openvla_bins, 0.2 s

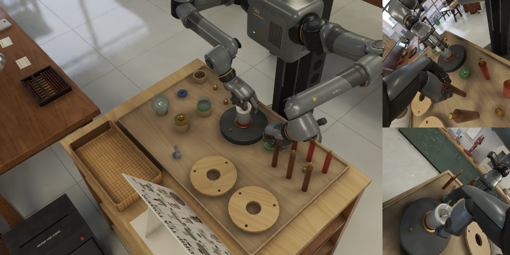R 200 -82 1429, 10 66 74, 77 42 -47, 71, tips 16 3 123, 28 90 125, 6 90 124, -13 40 66. L 296 58 1292, 9 65 75, 58 58 -57, 12, tips 17 -29 123, 25 -59 125, 6 -58 124, -13 -40 66. Base. Camera 1173, -9 -65 -75

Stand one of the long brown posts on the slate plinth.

128 126 125 128 128 128 188 128 128 128 128 128 128 128 128 128 128 128 128 128 128 128 128 128 128 0 129 127 128 128 128 128 128 130 127 128 128 127 128 128 128
